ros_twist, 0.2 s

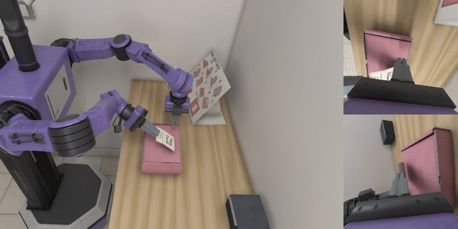R 514 -95 144, 84 -26 -48, -50 -1 -87, 0. L 590 -21 139, 0 0 -100, 100 2 0, 2. Base. Camera 512 -731 840, 6 73 -68, 100 0 10

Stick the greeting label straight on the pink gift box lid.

right_twist: {linear: {x: -0.019, y: -0.002, z: -0.074}, angular: {x: 0.00, y: 0.00, z: 0.00}}
right_gripper: {position: 0.000}
left_twist: {linear: {x: -0.029, y: -0.138, z: -0.051}, angular: {x: 0.00, y: 0.01, z: -0.04}}
left_gripper: {position: 0.006}
cmd_vel: {linear: {x: 0.000, y: 0.000}, angular: {z: 0.00}}
